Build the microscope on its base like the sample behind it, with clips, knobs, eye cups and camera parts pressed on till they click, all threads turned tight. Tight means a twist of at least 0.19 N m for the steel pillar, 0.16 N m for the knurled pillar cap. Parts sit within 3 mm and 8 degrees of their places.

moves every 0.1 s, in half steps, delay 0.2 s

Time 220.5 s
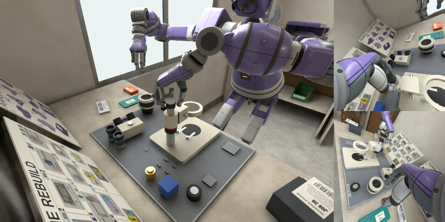C533 R470572452500600501490501401054t515513625i523582625m506581625r490540566e493552539 L501574374501600499600499506036t516479625i524428625m506428625r490458561e596533351

L498500499500390500500r500501503
L500500500498390499500t499495500i500503500m500504500
L500500500498388499500t499494500i500504500e421478553
L500500500500394500500i500504500m500504500
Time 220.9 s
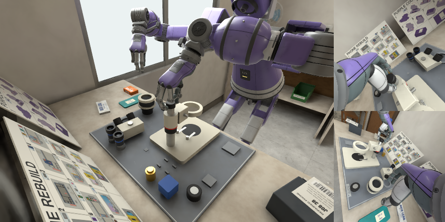C533 R470572452499600501490501401054t515513625i523582625m506581625r490540566e493552539 L501574374500600501564499577034t515478625i524429625m506429625r490460565e584529357

L499500502501406498500t500500499i500504500m500503500e433470562
L500502500499440497500t501494499i500501500m500501500e457460550
L500498500498504499500t502486497i499503499m500505498r500500498
L502498501500560500500t502479494i499507498m500509496r500500497e545484468
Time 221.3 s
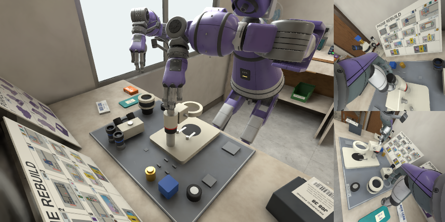C533 R470572452500600501490501401054t515513625i523582625m506581625r490540566e493552539 L500574374500600500505500600028t514475624i524433625m506432625r490460566e571523369

L503500499501592498500t502480494i499508498m499510496r500500497
L501500498501606498500t500480494i499509498m499511497r500500497
L501498498502612501500m500511496r500500497
L501498498502610501500r500500497
